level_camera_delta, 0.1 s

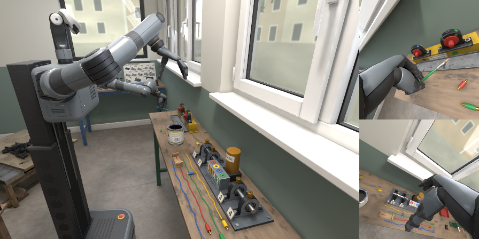R -37 171 962, 0 100 0, 100 0 4, 96, tips 17 -13 122, 29 106 123, 6 107 125, -18 107 121. L -137 500 1467, -4 100 3, -66 0 -75, 2, tips 17 -36 124, 24 -55 125, 6 -54 125, -13 -42 59. Base. Camera 651, -1 38 93, 100 1 0

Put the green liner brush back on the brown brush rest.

R500500500t500500500 L512492437499511500498t501492498i500504498m500504498r500500500 B500500500
